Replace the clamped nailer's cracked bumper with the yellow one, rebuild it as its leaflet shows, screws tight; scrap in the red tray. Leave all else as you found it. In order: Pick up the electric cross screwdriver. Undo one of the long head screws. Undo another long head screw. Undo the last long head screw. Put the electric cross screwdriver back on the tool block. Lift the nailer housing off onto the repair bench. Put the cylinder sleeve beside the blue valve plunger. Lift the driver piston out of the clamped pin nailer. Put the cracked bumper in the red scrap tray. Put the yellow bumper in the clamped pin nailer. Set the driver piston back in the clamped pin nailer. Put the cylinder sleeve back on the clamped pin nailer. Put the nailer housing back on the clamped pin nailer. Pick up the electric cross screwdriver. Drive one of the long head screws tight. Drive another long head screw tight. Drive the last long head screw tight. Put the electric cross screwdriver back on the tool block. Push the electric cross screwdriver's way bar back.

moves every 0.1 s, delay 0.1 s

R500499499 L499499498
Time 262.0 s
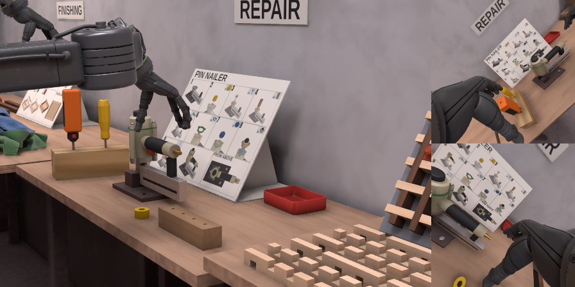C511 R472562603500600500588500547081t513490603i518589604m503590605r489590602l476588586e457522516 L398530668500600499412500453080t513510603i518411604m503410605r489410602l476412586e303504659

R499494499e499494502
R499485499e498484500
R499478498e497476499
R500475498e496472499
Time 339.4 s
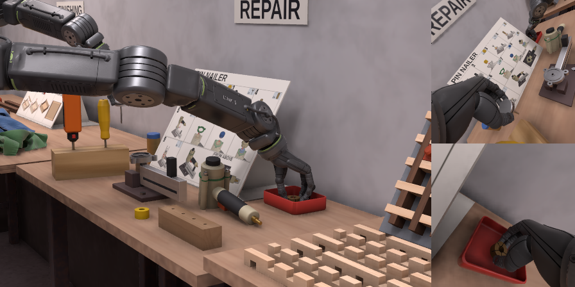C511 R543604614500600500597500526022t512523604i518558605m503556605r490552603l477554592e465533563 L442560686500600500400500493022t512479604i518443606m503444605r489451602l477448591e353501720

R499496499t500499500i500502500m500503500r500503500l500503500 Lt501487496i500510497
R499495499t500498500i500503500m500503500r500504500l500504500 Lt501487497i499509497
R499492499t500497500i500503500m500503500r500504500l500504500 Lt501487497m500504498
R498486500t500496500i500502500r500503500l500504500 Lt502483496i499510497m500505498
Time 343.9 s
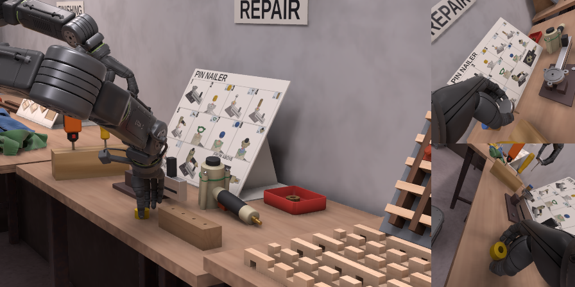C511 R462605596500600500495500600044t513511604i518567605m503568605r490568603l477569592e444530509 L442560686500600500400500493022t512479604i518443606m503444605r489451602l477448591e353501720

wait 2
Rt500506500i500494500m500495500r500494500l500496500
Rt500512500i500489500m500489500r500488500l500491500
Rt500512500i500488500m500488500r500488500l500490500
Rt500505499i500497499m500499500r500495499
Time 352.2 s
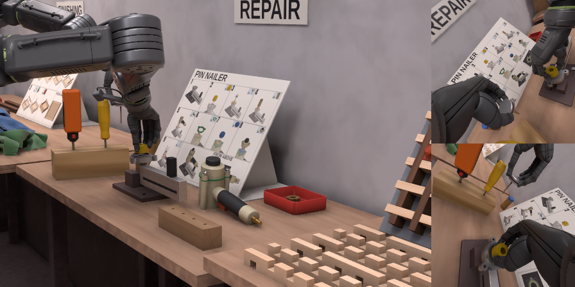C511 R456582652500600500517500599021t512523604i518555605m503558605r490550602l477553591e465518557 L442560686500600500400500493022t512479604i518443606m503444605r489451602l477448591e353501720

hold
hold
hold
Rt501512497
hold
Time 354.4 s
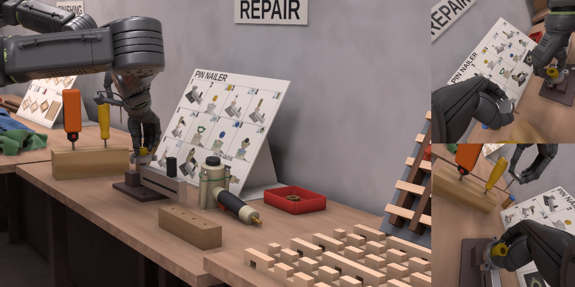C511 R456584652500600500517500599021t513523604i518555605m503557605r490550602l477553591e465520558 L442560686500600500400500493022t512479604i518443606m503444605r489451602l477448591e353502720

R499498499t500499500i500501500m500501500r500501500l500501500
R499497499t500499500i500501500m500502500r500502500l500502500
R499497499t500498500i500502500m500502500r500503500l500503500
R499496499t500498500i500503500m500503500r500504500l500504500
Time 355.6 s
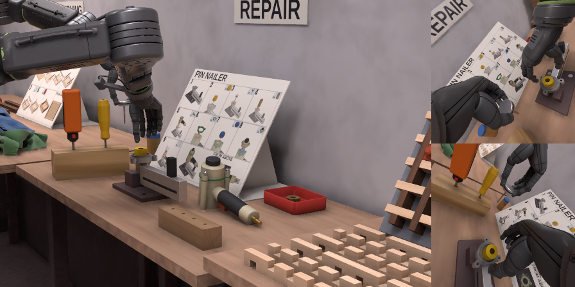C511 R459574649500600500520500598052t512507605i518571606m503571605r489572602l477573592e464515554 L446559677500600500400500492022t512479604i518444606m503444605r489451602l477448591e359499717

R536477458500515500500 L522499448e542493473
R536481458500515500500 L520502453499498499500t502484496i499512496m501505498
R534486460499515500500 L517505459
R532492463499513500500 L514510465
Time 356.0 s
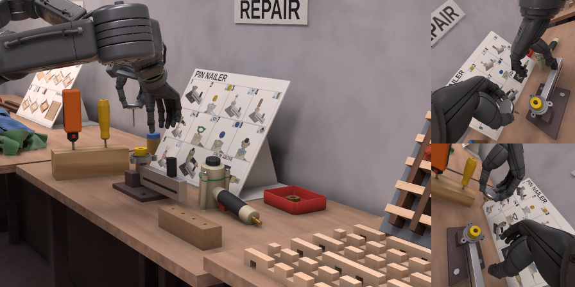C511 R470567636500600501536499593052t512507605i518571606m503571605r489572602l477573591e461513541 L453559661500600499400500490023t512480605i518444605m503445605r489451602l477448591e373496709

R528497467499511500500 L510514474
R524504472499509500500 L507517482t502482495
R518509479499507500500e495505486 L503516490
R511515486500505500500e497504492 L501514496
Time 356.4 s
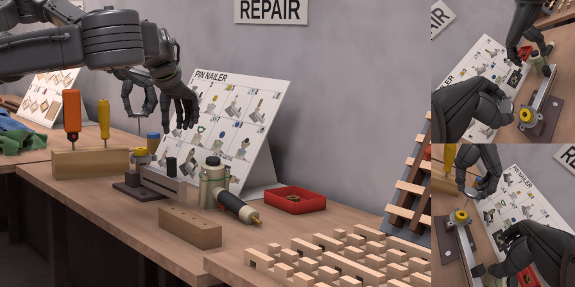C511 R479567625500600500547500588052t512507605i518571606m503571605r489572602l477573591e458515531 L457563652500600499401500490023t512480605i518444605m503445605r489451602l477448591e381498703

R505515493500503499500e499504496 L499510499
R501514497
R499510499
R499505500
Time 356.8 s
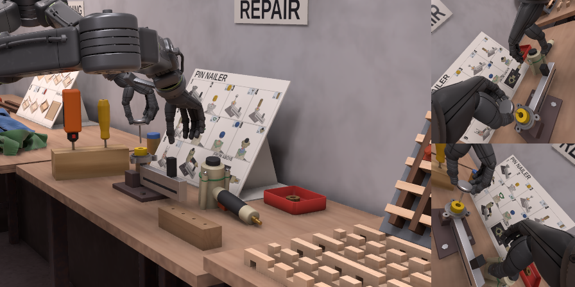C511 R481572622500600500550500587052t512507605i518571606m503571605r489572602l477573591e457517529 L457567651500600498401500490023t512480605i518444605m503445605r489451602l477448591e383500702

hold
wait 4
R498499501 L498499502
hold
hold
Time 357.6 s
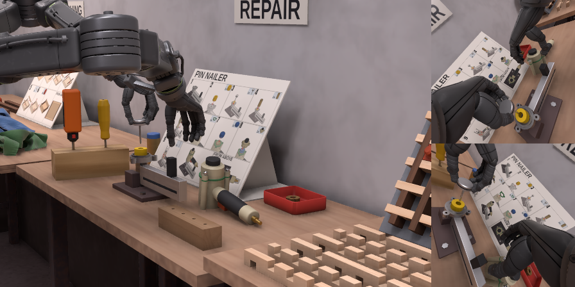C511 R482573622500600500550500587052t512507605i518571606m503571605r489572602l477573591e457518529 L457567651500600499401500490023t512480605i518444605m503445605r489451602l477448591e383500702

hold
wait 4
L499500500
L499502500
L499507500
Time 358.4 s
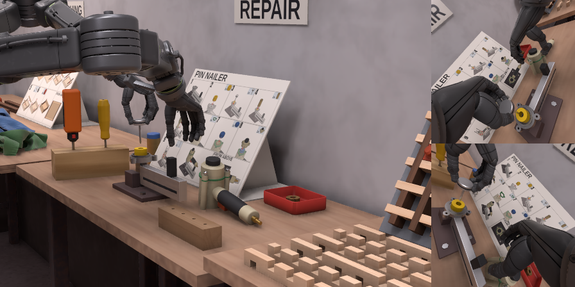C511 R481573623500600500550500587052t512507605i518571606m503571605r489572602l477573591e457517529 L457567652500600499401500490023t512480605i518444605m503445605r489451602l477448591e383500702

L498512500e504504498
L498516500
L498518500
L499519500
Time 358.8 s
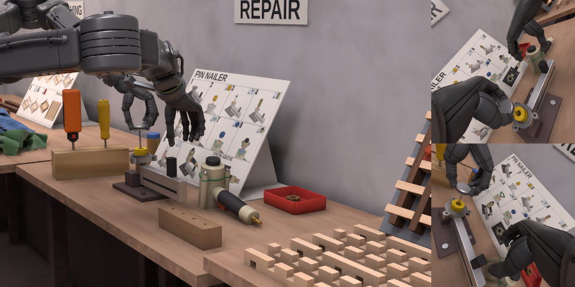C511 R481573623500600500550500587052t512507605i518571606m503571605r489572602l477573591e457518529 L457571652500600499401500490023t512480605i518444605m503445605r489451602l477448591e384501702

L499519500
L499519500
L499517500
L498515500
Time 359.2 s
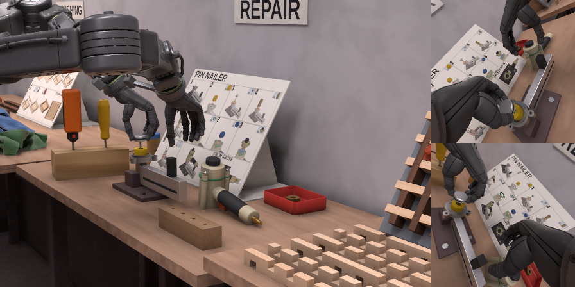C511 R481573623500600500550500587052t512507605i518571606m503571605r489572602l477573591e457518529 L457577652500600499401500490023t512480605i518444605m503445605r489451602l477448591e385505702

L498511500
L498507500
hold
hold
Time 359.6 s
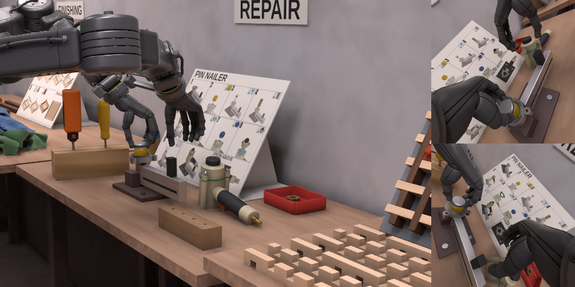C511 R481573623500600500550500587052t512507605i518571606m503571605r489572602l477573591e457518529 L457581652500600499401500490023t512480605i518444605m503445605r489451602l477448591e386508702

hold
L499499500t501490498i500506499m500502500
Lt500501500i500501500m500501500
L499498501i500499500m500499500r500499500l500499500
L499497501t500502500i500499500m500498500r500498500l500498500
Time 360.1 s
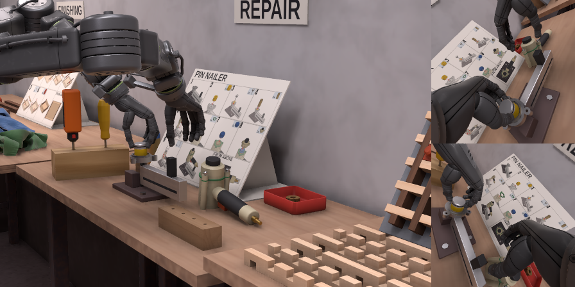C511 R481573623500600500550500587052t512507605i518571606m503571605r489572602l477573591e457518529 L457581652500600499401500490025t512481605i518443606m503444605r489451602l477448591e386508702

L498496501t500502500i500498500m500497500r500497500l500497500
L498495500t500502500i500497500m500497500r500496500l500496500
L498491500t500507500i500492500m500492500r500490500l500488501
L499488500t501511500i500487500m500487500r500480500l499482500e498491498
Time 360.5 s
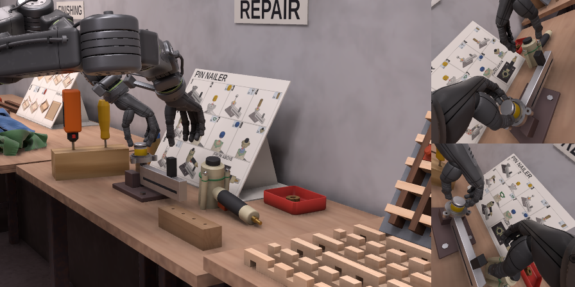C511 R481573623500600500550500587052t512507605i518571606m503571605r489572602l477573591e457518529 L457580652500600499401500490030t512483605i518440606m503441605r489447602l477444591e386507703

L499484501500499500500i500490500
L499482505l501491499
L499482518500498500500t500502500
L498485534500496500500
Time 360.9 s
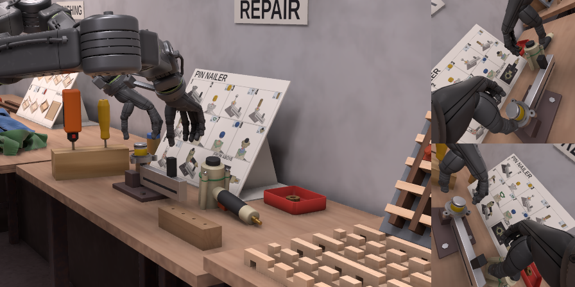C511 R481573623500600500550500587052t512507605i518571606m503571605r489572602l477573591e457518529 L457575652500600499401500489051t513493605i518429606m503429605r489428602l476427592e385504702

L498488551500494500500
L498491563500492500500e473498521
L499494570500490500500
L499496572501489500500
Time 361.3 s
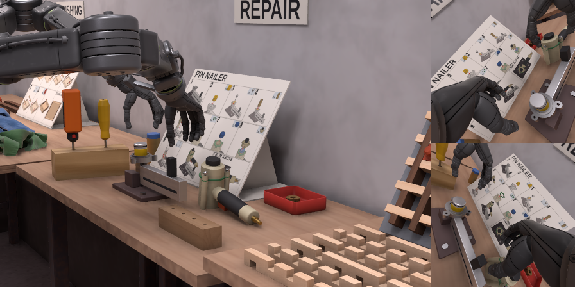C511 R481573623500600500550500587052t512507605i518571606m503571605r489572602l477573591e457518529 L457571669500600498402500482052t512493605i518429606m503428605r489428602l477427591e378503708

L498499573501488500500
L498501573501488500500
L498502572501488500500e482508513
L499504570501489500500e486508510
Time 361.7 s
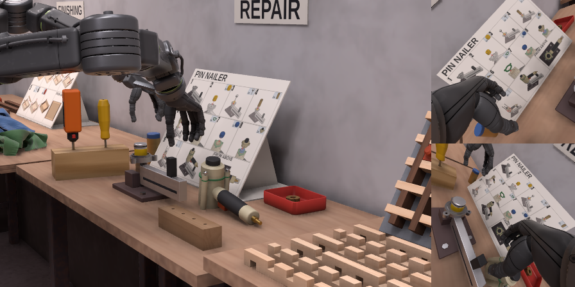C511 R481573623500600500550500587052t512507605i518571606m503571605r489572602l477573591e457518529 L458571692500600499405500470052t512493605i518429606m503428605r489428602l477427591e369505715

L499505566501490500500e490509508
L499506561501490500500e494510506
L499508554501492500500
L498509549501493500500
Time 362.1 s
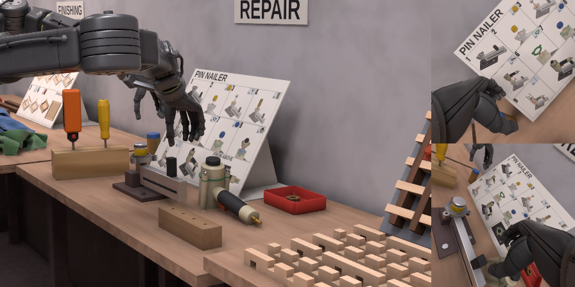C511 R481573623500600500550500587052t512507605i518571606m503571605r489572602l477573591e457517529 L458573713500600499409500459052t512493605i518429606m503428605r489428602l477427591e365507718

L498511542501494500500
L499513535501495500500
L499515525
L499517515501498500500
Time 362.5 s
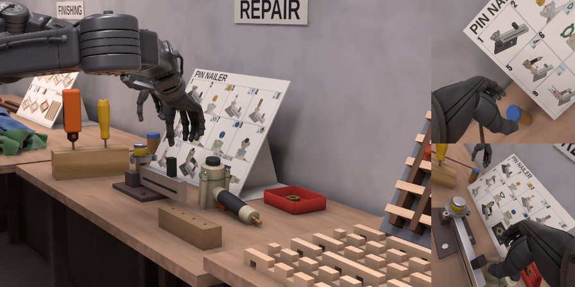C511 R481573623500600500550500587052t512507605i518571606m503571605r489572602l477573591e457517529 L458577727500600499411499453052t512493605i518429606m503428605r489428602l477427591e364511719

L499515508
L499512503500499499500
L499507500
hold
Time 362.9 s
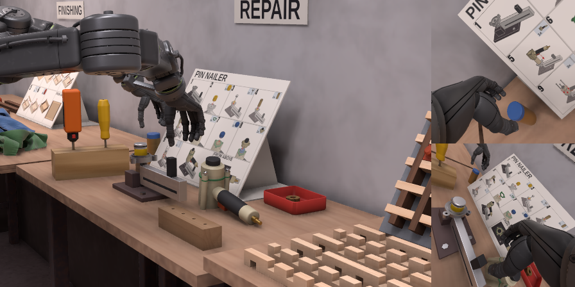C511 R481573623500600500550500587052t512507605i518571606m503571605r489572602l477573591e457517529 L458582730500600500412500452052t512493605i518429606m503428605r489428602l477427591e365515720

L499501499
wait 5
L499499499
hold
hold
L499508498
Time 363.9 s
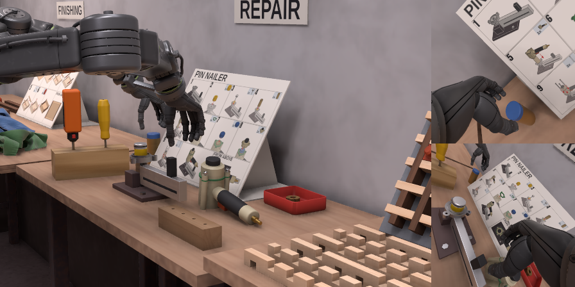C511 R481573623500600500550500587052t512507605i518571606m503571605r489572602l477573591e457517529 L458582730500600500412500452052t512493605i518429606m503428605r489428602l477427591e365515720

L499518497e507507498
L499527497e507511498
L499530498e508514498
L498527499e507512498
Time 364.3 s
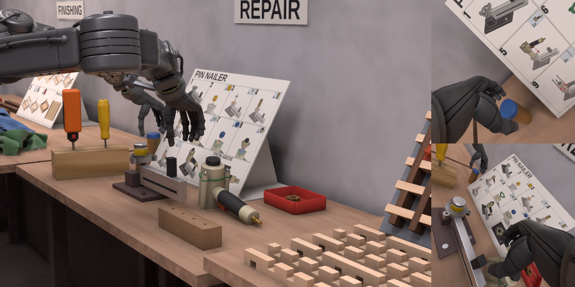C511 R481573623500600500550500587052t512507605i518571606m503571605r489572602l477573591e457518529 L459588729500600500412500452052t512493605i518429606m503428605r489428602l477427591e366517719

L498520500e506512499
L498512500e505508499
hold
hold
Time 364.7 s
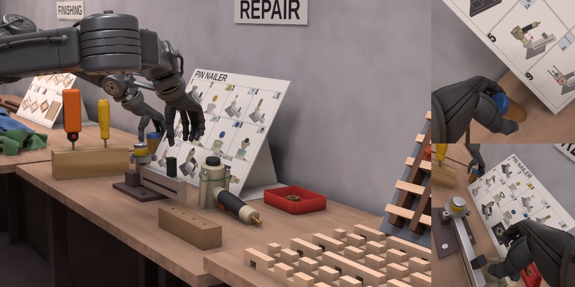C511 R481573623500600500550500587052t512507605i518571606m503571605r489572602l477573591e457517529 L458595729500600499412500452052t512493605i518429606m503428605r489428602l477427591e368520719

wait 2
Lt500495500i500504500m500506500r500506500l500507500
Lt500490500i500510500m500511500r500511500l500512500
Lt500489500i500511500m500512500r500512500l500512500
Lt500490500i500506500m500505500r500505500l500505500
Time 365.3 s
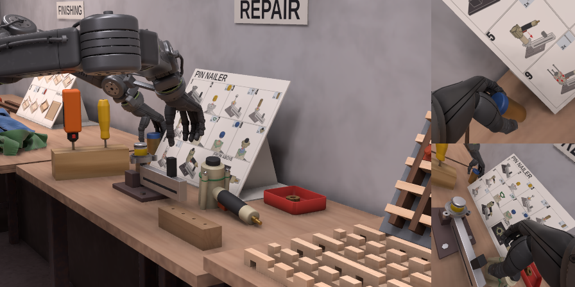C511 R481573623500600500550500587052t512507605i518571606m503571605r489572602l477573591e457518529 L458595729500600500412500452044t512490605i518433606m503433605r489433602l477433592e368520719

Lt500496500i500505500m500504500r500504500l500503500
Lt501485496i499510497m500504498r500505500l500504500
Lt503469489i499519495m501510497
Lt504462484i499522493m501511496
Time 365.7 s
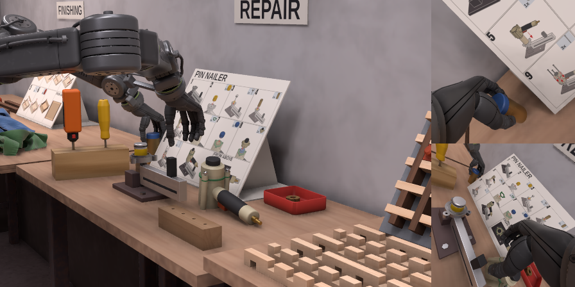C511 R481573623500600500550500587052t512507605i518571606m503571605r489572602l477573591e457518529 L458595729500600500412500452032t512484605i518439606m503439606r489441602l477440592e368520719

Lt504466486i499520493
Lt504467487i499522493m500513496r500503500l500503500
Lt503471489i499520494m500512496
Lt502476492i499518495m501510497
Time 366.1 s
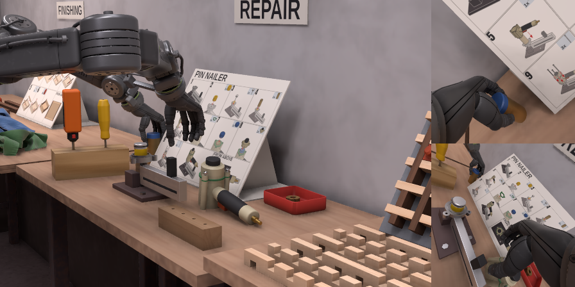C511 R481573623500600500550500587052t512507605i518571606m503571605r489572602l477573591e457518529 L458595729500600500412500452030t513481604i518439606m503438605r489445602l477443592e368520719

Lt501482495i499514497m501508498
Lt501486497i499512498m501507499
L499497499t501491498i499509498m501505499
L499491499t501492499i499508499
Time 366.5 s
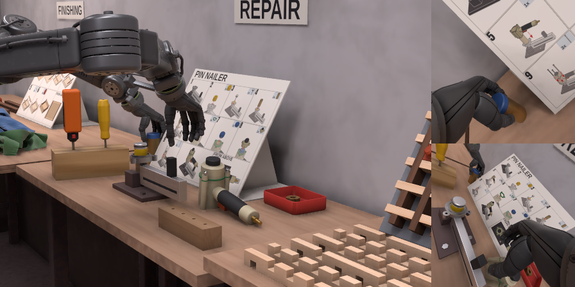C511 R481573623500600500550500587052t512507605i518571606m503571605r489572602l477573591e457518529 L458595729500600500412500452031t512482604i518439606m503439605r489447602l477445592e368520719

L499484499t501493499i500507499
L499479500t501487497i500508498m500505498
L498476499t501481495i500511497m500506498
L494473492500501500500t501480495
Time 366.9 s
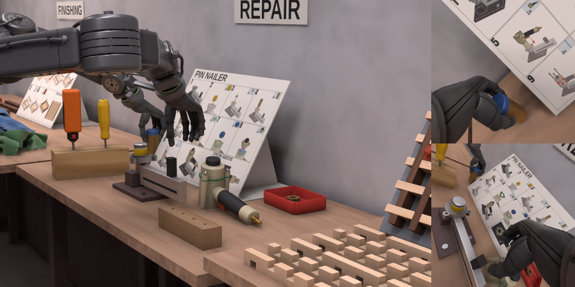C511 R481573623500600500550500587052t512507605i518571606m503571605r489572602l477573591e457518529 L458591729500600500412500452032t513484605i518440606m504440605r489447602l477445592e367519719

L490469482500503500500t502477494i499513497m500507498
L484466467500505500500t502475493i499514496m500508498e484476502
L480465455500507500500
L479466445500508500500t503476493
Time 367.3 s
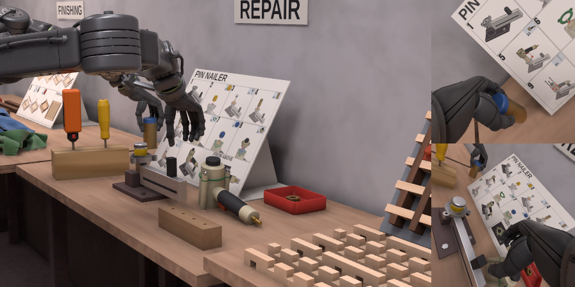C511 R481573623500600500550500587052t512507605i518571606m503571605r489572602l477573591e457518529 L456582724501600500411500454030t512483604i518440606m503440605r489447602l477445592e363514720

L480468439500509501500t503478494
L484471435500510501500t503479495i499513497
L488473433500511501500t502481495m501508498e503479492
L492475432499511501500t502482496i499512498m501507498e510479489
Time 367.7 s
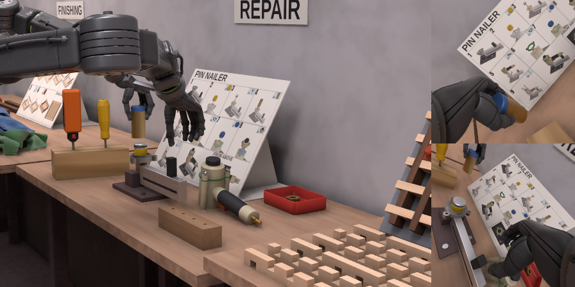C511 R481573623500600500550500587052t512507605i518571606m503571605r489572602l477573591e457518529 L450572706501600500407501463030t513483604i519440605m503440605r489447602l477445592e358506720

L496476431499511501500t501483496i499511497e516479486
L500479432499510500500t501485497i498511498m501506498e522482483
L504481434499510500500t501486497i499510498e527484480
L508484438500509500500i499509498e529486478
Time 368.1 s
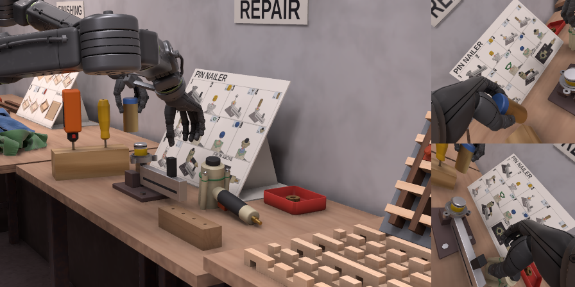C511 R481573623500600500550500587052t512507605i518571606m503571605r489572602l477573591e457517529 L448564685500600500403500474031t513483605i518440606m503440606r489447602l477445592e362499716

L511487443500508500500e531489477
L512491449500507500500e530492477
L514493454499506500500e529495478
L514497460499505500500t502484496m500506498e527498479
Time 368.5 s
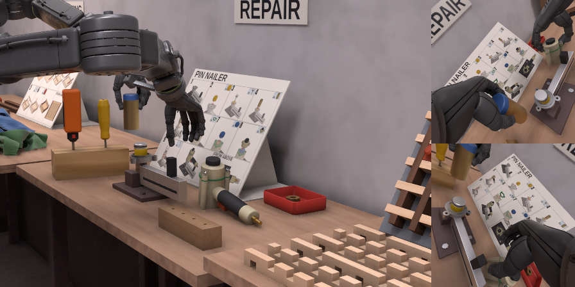C511 R481573623500600500550500587052t512507605i518571606m503571605r489572602l477573591e457518529 L451560666500600501401500483031t513484605i518440606m504440605r489447602l477445592e372495709

L513501466499504500500i499510497
L510506475500503500500t502483496
L507510483t501481495i499512497m500507498
L504511491500502499500t501477494i499514497m500508498
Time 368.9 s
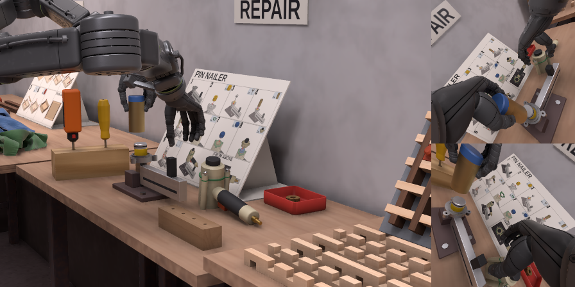C511 R481573623500600500550500587052t512507605i518571606m503571605r489572602l477573591e457517529 L455560654499600500401499488031t513484604i518440605m503440605r489447602l477445592e380495702

L501510496t502475492i499515496m501508497
L499507499t502475493
Lt502477493
Lt501478494i499514496
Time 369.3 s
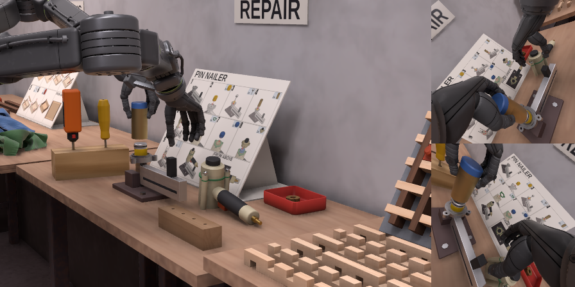C511 R481573623500600500550500587052t512507605i518571606m503571605r489572602l477573591e457517529 L457563651500600500401500489030t513483604i518440606m503440605r489447602l477445592e382497701

Lt501479495i499513497m500508498
Lt501480495
Lt501481495i499512497m500507498
Lt501482496
